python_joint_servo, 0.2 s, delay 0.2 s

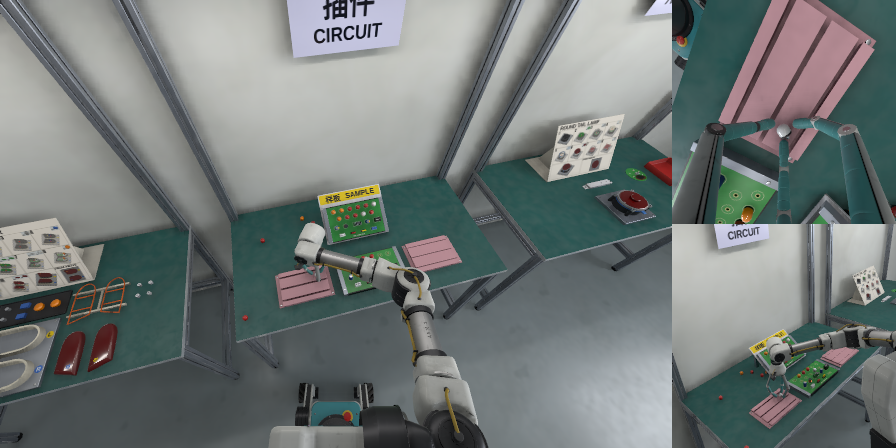R joints 71 7 -87 78 71 -86 57, 593 85 788, -2 0 -100, 97 25 -2, 32, tips 0 -22 199, 19 11 199, -19 11 200. Torso joints 365. Base. Camera 77 -3 1881, 58 0 -81, 0 -100 0
arm.servo_j([1.238, 0.127, -1.522, 1.366, 1.236, -1.504, 0.989])
arm.gripper.move(0.032)
arm.move_thumb(0.000, -0.022, 0.199)
arm.move_index(0.019, 0.011, 0.199)
arm.move_middle(-0.019, 0.011, 0.200)
torso.move(0.365)
base.move(0.000, 0.000, 0.000)

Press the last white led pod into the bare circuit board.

arm.servo_j([1.252, 0.132, -1.510, 1.384, 1.247, -1.524, 0.992])
